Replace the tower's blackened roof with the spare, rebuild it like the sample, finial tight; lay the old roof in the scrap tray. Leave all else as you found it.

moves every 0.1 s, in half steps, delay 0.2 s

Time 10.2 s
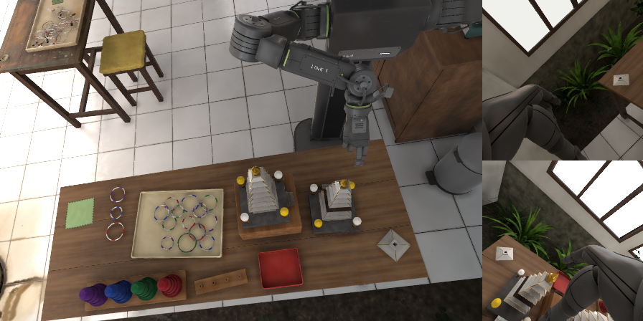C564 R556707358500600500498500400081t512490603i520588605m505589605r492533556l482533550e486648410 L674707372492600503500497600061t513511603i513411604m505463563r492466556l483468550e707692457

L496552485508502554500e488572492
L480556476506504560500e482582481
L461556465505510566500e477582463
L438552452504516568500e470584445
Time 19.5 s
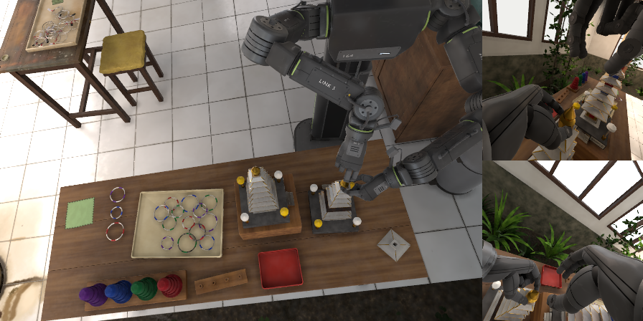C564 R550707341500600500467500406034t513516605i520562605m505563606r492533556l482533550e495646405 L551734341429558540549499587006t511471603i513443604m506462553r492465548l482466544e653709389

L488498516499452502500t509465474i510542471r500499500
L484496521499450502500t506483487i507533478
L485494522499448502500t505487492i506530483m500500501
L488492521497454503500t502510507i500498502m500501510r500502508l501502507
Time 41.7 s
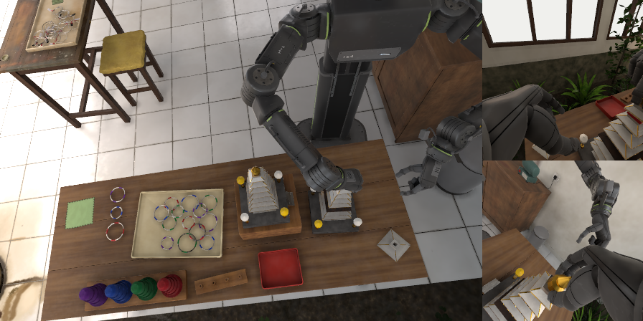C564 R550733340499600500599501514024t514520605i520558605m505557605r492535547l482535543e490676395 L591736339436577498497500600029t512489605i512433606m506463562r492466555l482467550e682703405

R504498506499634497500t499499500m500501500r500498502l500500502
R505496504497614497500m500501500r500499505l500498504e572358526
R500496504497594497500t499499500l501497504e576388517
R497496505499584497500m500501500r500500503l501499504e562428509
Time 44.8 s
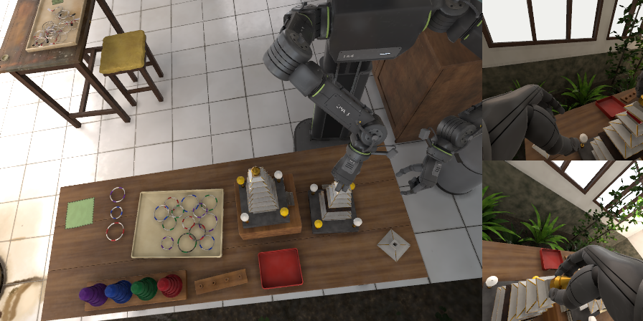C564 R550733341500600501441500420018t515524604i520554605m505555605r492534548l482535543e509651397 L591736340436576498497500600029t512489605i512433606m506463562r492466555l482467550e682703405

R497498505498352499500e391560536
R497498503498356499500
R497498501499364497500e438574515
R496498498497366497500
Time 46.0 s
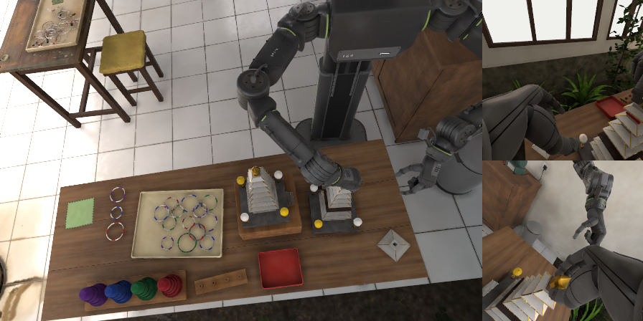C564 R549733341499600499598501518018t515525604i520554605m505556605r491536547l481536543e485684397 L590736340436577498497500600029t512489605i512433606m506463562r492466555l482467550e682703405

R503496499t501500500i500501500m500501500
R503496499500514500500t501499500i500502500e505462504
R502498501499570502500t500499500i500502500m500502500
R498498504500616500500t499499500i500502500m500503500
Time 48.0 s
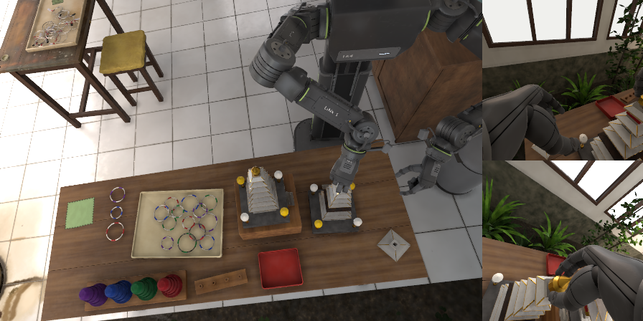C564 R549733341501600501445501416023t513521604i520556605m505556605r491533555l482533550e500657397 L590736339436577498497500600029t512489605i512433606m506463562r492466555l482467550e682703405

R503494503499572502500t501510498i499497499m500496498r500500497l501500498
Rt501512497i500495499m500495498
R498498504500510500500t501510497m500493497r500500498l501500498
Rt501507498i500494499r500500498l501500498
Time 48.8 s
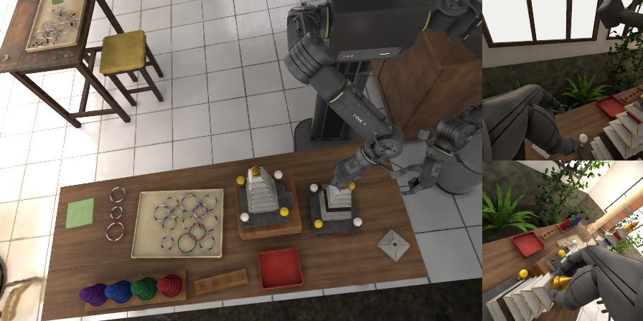C564 R549733341500600500407500464019t513523604i520555605m506555605r492533551l483533547e522652394 L590736340436577498497500600029t512489605i512433606m506463562r492466555l482467550e682703405

R498498504501370498500t500507498r500501498l500501498e388498519
R497500505501356498500t500508498i500496499r500501498e349536517
R498498504501352498500t499510498i500495499m500494498e332568520
R498498504498350499500t499511497m500493497r500501499l500501499
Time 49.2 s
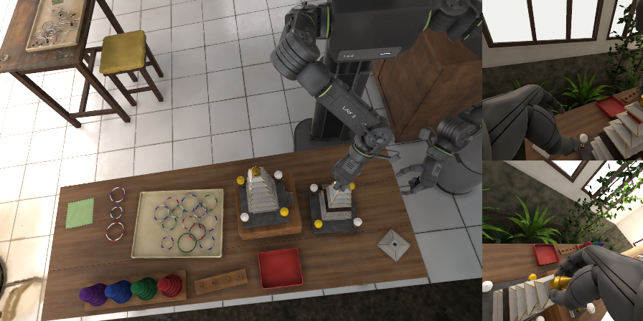C564 R550733341500600501435500424019t514523604i520554605m505555605r492534549l482533544e513650396 L591736340436576498497500600029t512489605i512433606m506463562r492466555l482467550e682703405

R497498503498350499500r500501499
R498498504498352499500e398560535
R497498503499358497500r500501499
R497498501497364497500l500501500e441580513
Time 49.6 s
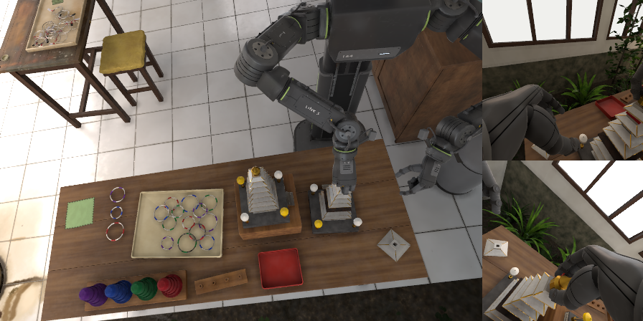C564 R550733341499600502512502401018t514524604i520554605m504555605r492535548l482534543e489659400 L590736340436577498497500600029t512489605i512433606m506463562r492466555l482467550e682703405

R496498498497364497500
R498498499498362495500
R498498499500358496500
R500498500501354494500e550580453
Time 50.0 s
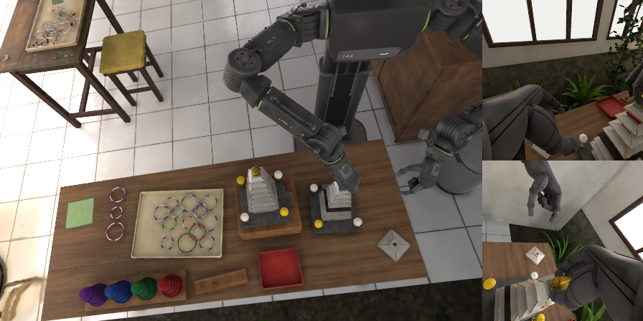C564 R549733341498600501571502430018t514524604i520554605m504555605r492536547l482535543e478670404 L590736340436577498497500600029t512489605i512433606m506463562r492466555l482467550e682703405

R500498500501368494500
R501498503503388495500t497510497i498494498m501493498e574532455
R503498503502408496500e576508460
R502498505501420498500t497508498m500495499e585466460
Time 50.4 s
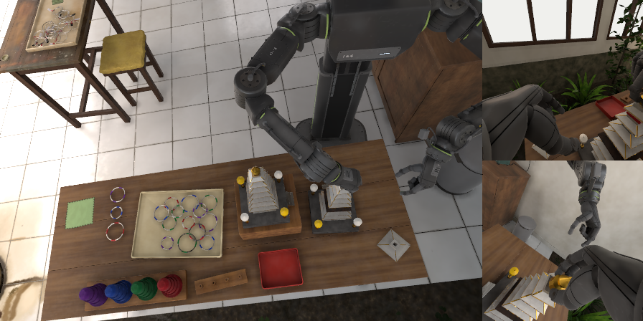C564 R549733341498600500600502507018t514524604i521555605m504554604r492536547l482535543e483683398 L590736340436577498497500600029t512489605i512433606m506463562r492466555l482467550e682703405

R501498503501442498500t500503499i500498499m500498499e572452472
Rt501500500i501501501m499501500
R499498502500526500500t501500500i501502501m500502500e494462508
R499498502500580500500t501499500i500503500m500502500e441474532
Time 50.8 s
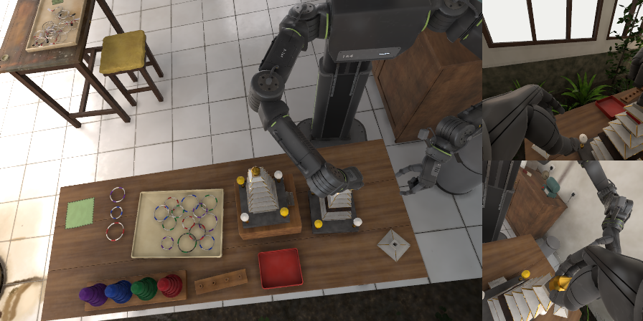C564 R549733341500600500588500547019t513523604i520554605m505554605r492536547l482535543e494680392 L590736340436577498497500600029t512489605i512433606m506463562r492466555l482467550e682703405

R498498504500624500500t500499500i500503500m500503500
R497496505500642500500t500498500i500504500m500503500
R499496506499646497500t500498500e442432555
R505496504499644497500m500502500r500498502l500500502
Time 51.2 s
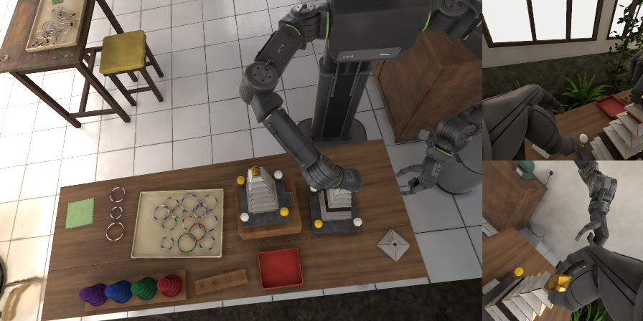C564 R549733340499600500598501518023t514521604i520557605m505556605r492536547l482535543e489675395 L591736339436577498497500600029t512489605i512433606m506463562r492466555l482467550e682703405

R506496505498628495500t499498500m500502500r500498505l500498504
R505494504497608497500r500498505l500499503e576366522
R500494504499590497500m501501500r500500503l501498504e572400516
R497496505500584500500r500500502e554442507
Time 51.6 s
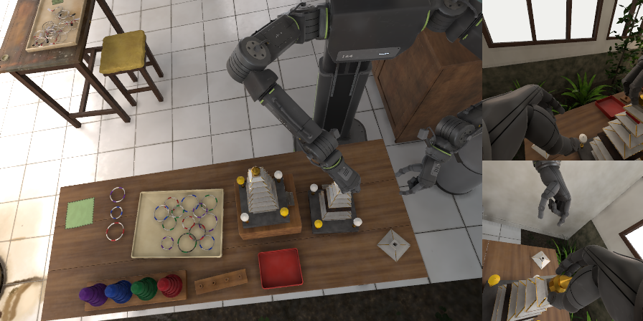C564 R549733341498600501582502443028t514519604i521560606m505559605r492534549l481535545e484660403 L590736340436577498497500600029t512489605i512433606m506463562r492466555l482467550e682703405

R498498504500598500500r500501503e523494493
R499498502498618499500l500500502e505536474
R500496496494636499500r500500502e507564457
R500494496494646499500t499502500i499496499m500498500e528572445
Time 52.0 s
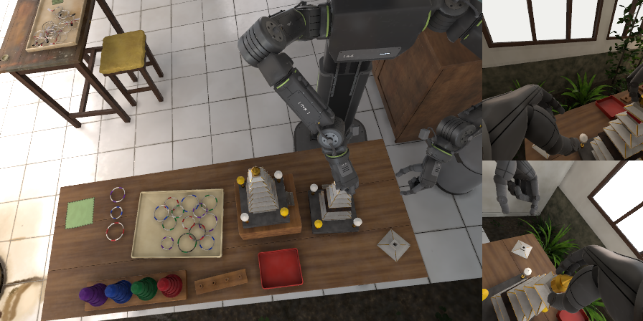C564 R549733342499600503537503407029t513518604i521560606m506560605r492534554l482533549e494647405 L591736340436577498497500600029t512489605i512433606m506463562r492466555l482467550e682703405

R499496497496650500500t499504500i499494499m500496500e569546446
R501498503497652501500i500495500m500496500e620500459
R500498504499652502500t500501500i500497500m500496500e654474472
R502496505499646502500t501503500i500501500m499500500e658474482
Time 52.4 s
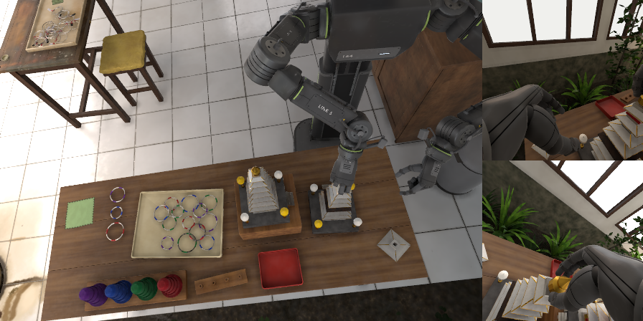C564 R549733340501600501460501408024t512520604i520556605m506558605r492534555l482533550e496656398 L590736340436577498497500600029t512489605i512433606m506463562r492466555l482467550e682703405

R502494505499610502500t501508498i499499499m500499499r500500498l500500498e619486491
Rt502513497i499496499m500497498
R498498504500528500500t501511497m500495498r500500497l501500498
R497498503500508500500t501510498i499493499m500493498l501501498
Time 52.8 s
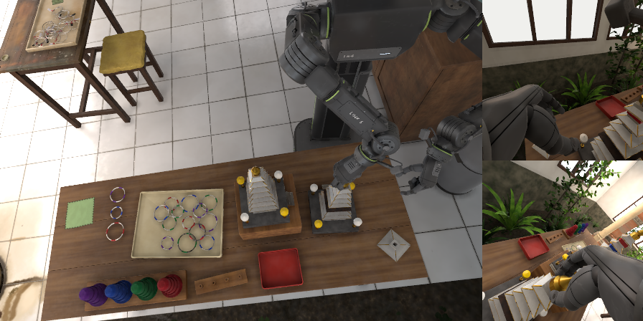C564 R550733341500600500409500459020t512523604i520555605m505556605r492534554l482533549e518652394 L591736340436576498497500600029t512489605i512433606m506463562r492466555l482467550e682703405

Ri499493498r500500498
Rt502511497r500500498l500500498
R498498504500480500500t502512497m499494498r500500498l500500498
R498498504500436500500
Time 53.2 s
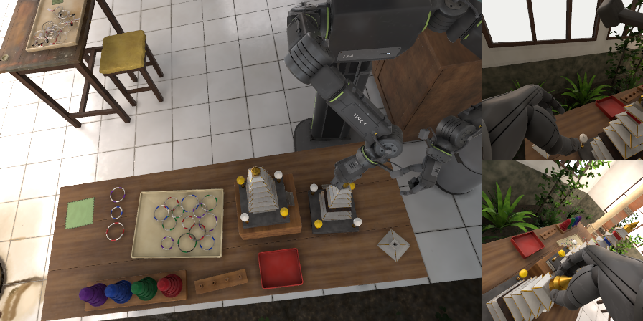C564 R549733341500600500406500465018t512524604i520554605m506555605r492534552l483534547e522652394 L590736340436577498497500600029t512489605i512433606m506463562r492466555l482467550e682703405

R498500504500394500500r500500498l500500498e417488517
R498500504501366498500e377506518
R498500504501354498500e343546516
R498498504501352498500t500512497r499501499l500501499e334570521
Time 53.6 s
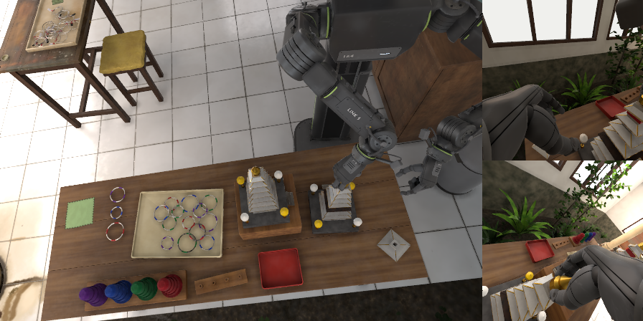C564 R550733341500600500419500442018t513524604i519554605m504555605r492534550l482534545e517650396 L591736340436576498497500600029t512489605i512433606m506463562r492466555l482467550e682703405

R498498504498350499500
R498498504498352499500
R498500504498354499500e404558533
R498500504499360497500t499511497r500501499l500501499
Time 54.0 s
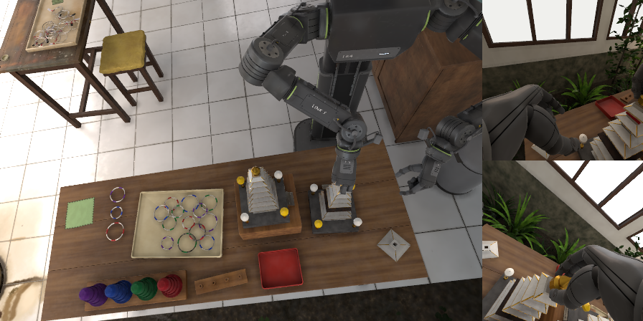C564 R549733341500600501496501400018t514524604i519554605m504555604r491534548l482535543e493658399 L590736340436577498497500600029t512489605i512433606m506463562r492466555l482467550e682703405

R500498500497364497500e445582510
R498498499498364495500
R498498499500362496500
R498498499500358496500
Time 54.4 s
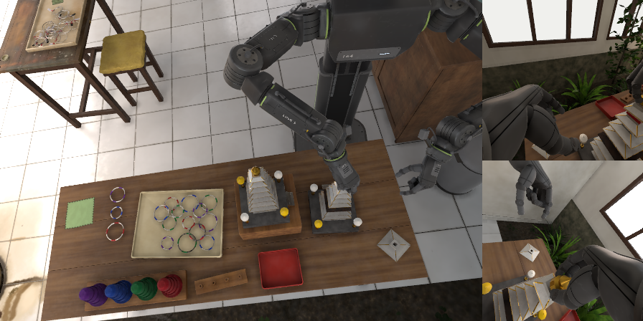C564 R549733341498600501560502420018t513525604i519554605m504555605r491535547l482535543e480666404 L590736340436577498497500600029t512489605i512433606m506463562r492466555l482467550e682703405

R500500500503356495500e558572450
R502498501501372494500
R501498503503392495500t497511496r500501500e577528452
R503500503502410496500e579504457
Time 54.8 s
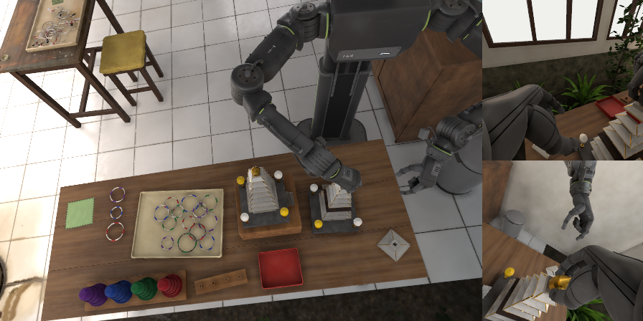C564 R549733341498600500600502494018t514524604i520555605m504555604r491535547l482536543e481681400 L591736340436577498497500600029t512489605i512433606m506463562r492466555l482467550e682703405

R503500503503424499500t498508498i500495499m501496499e581464467
R501498503501446498500t500502500i500499500m500499500r500499500e570450473
R502498501501480498500t501500500i500501500m500501500
R501498503500538500500t501499500i500502500
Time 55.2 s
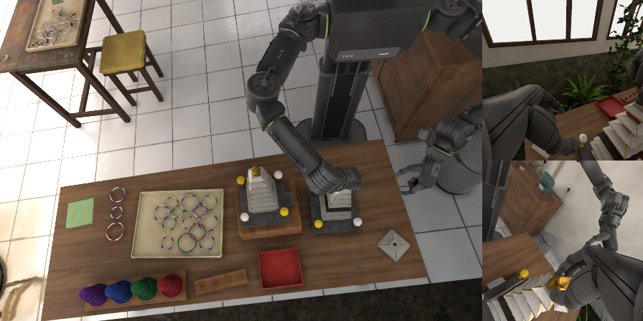C564 R549733341500600500590500543018t513524604i520554605m505555605r492536547l482536543e492683393 L590736340436577498497500600029t512489605i512433606m506463562r492466555l482467550e682703405

R499498502500590500500t500499500i500503500m500502500
R498498504500628500500t500499500i500503500m500503500
R497496505500644500500t500498500i500503500m500503500
R499496506499650497500i500501500
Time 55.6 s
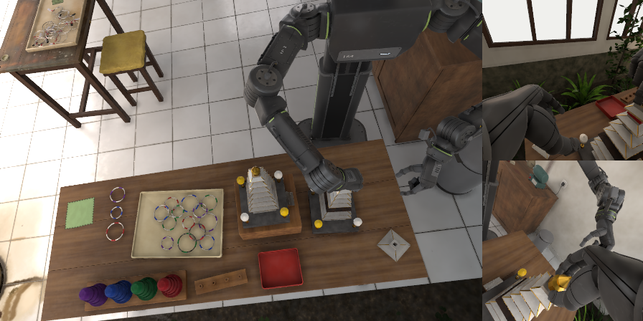C564 R549733340499600500597501523023t514521605i520557605m505556605r492535547l482536543e492676394 L591736339436576498497500600029t512489605i512433606m506463562r492466555l482467550e682703405

R505496504499644497500t500497500i500501500m500502500r500500503l500499503
R506496505498626495500t499498500i500501500r500499503
R503494503497604497500r500499506l501498504e579376521
R498494504499588497500l500499502e567416513
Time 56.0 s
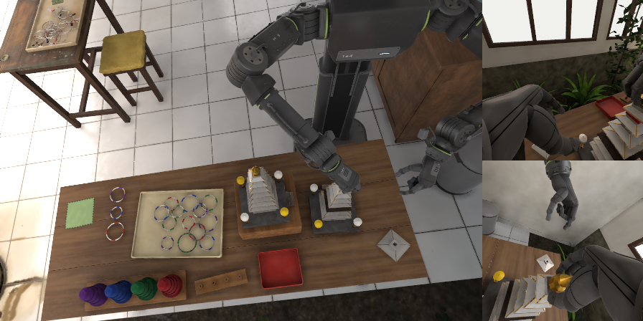C564 R549733341498600501584502446028t514519604i520559605m505559605r492535549l482535544e483664402 L590736340436577498497500600029t512489605i512433606m506463562r492466555l482467550e682703405

R497496505500588500500l501498503e539464502
R498498504498604499500r500500502e515508487
R498498499496624498500m501501500r500500502l501499502e505544469
R500496496494640499500e510570454
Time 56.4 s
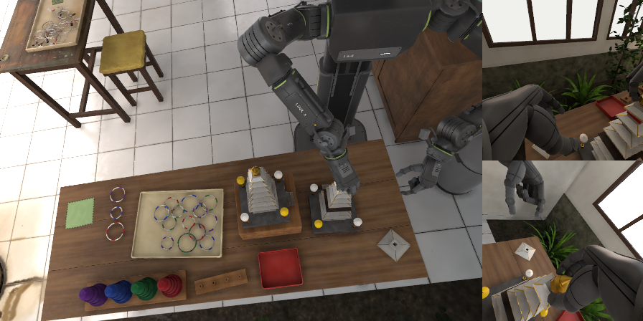C564 R549733341499600502546502411029t513518604i520560605m505560605r492534554l482533548e493647405 L591736340436576498497500600029t512489605i512433606m506463562r492466555l482467550e682703405

R500494496494648499500t500504500i500497500m500497500l500501501e537568444
R500496500497650501500t500505500i500496500e585532449
R501498503499650502500t500505500i500496500m500496500e634486463
R502498505499652502500t499500500i500496501m500496501e657472475
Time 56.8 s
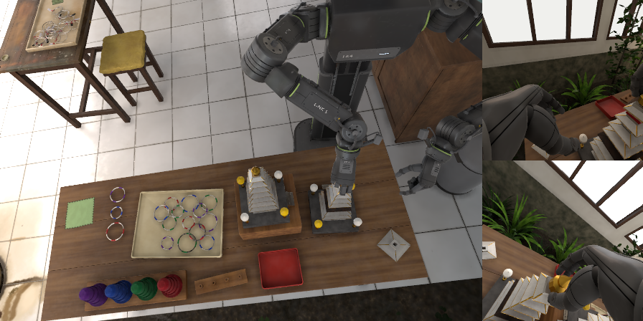C564 R549733341500600501474501404026t513520604i520559605m505559605r492534555l482533549e495655400 L590736340436577498497500600029t512489605i512433606m506463562r492466555l482467550e682703405

R503496503499638502500t500503499i499500500m500501500e648478484
R503496503499596502500t501508498i499499499m500499499r500500499l500500499
R501496503500552500500t502513497i499497498m500497498r500500497l500500498
Rt501512497i500495498m500495498
